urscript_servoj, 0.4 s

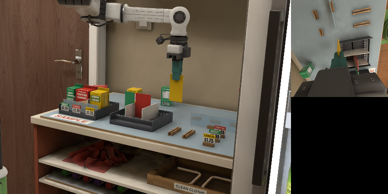R joints -34 79 93 100 -78 -89 23, 762 -141 191, 1 0 -100, -100 0 -1, 3. Torso joints 558. Base. Camera -579 -747 436, 85 47 -22, 49 -87 4
servoj([-0.5923, 1.3832, 1.6210, 1.7464, -1.3683, -1.5462, 0.4081])
rq_move(247)
set_torso([0.558])
set_base([0.000, 0.000, 0.0000])

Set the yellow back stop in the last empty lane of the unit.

servoj([-0.7448, 1.3802, 1.6590, 1.9891, -1.3592, -1.5652, 0.3154])
rq_move(255)
set_base([0.000, 0.000, 0.0001])
